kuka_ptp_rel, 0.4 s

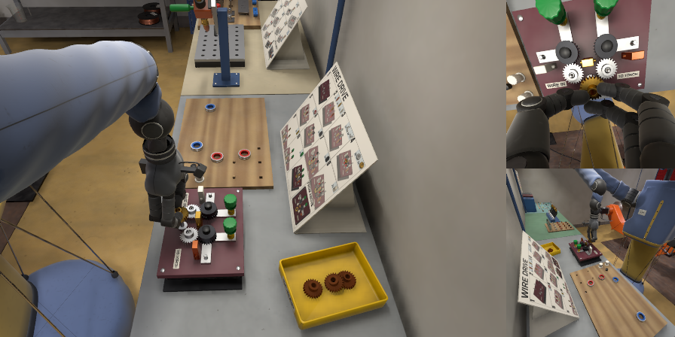R joints 125 42 -125 134 -66 11 -67, 560 -215 108, 0 0 -100, -45 -90 0, 1, tips 0 -14 159, 15 19 161, -15 0 156. Torso joints 609. Base. Camera 590 -725 730, 21 67 -71, 96 -29 1

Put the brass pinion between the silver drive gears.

PTP_REL {A1 -1.91, A2 -0.38, A3 -0.39, A4 -0.37, A5 0.56, A6 -1.98, A7 -0.08}
GRIP(0.0)
